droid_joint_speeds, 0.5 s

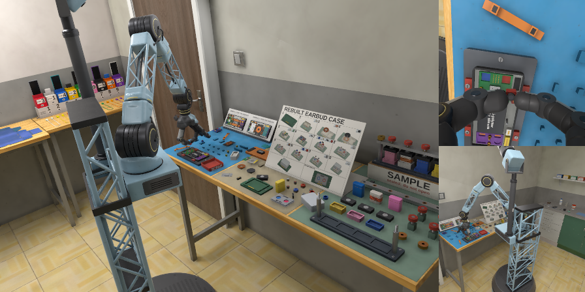R joints -58 37 -5 113 6 30 29, 418 482 60, 0 0 -100, 94 33 0, 6, tips 0 -16 158, 30 116 165, 0 13 160, -30 116 165. Torso joints 555. Camera -138 -1312 851, 34 85 -41, 90 -42 -12

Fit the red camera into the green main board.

[-0.03, 0.06, -0.02, 0.01, 0.05, -0.06, 0.12, 0.98, 0.000, 0.000, 0.000, 0.000, 0.000, 0.000, 0.000, 0.000, 0.000, 0.000, 0.000, 0.000, 0.000]
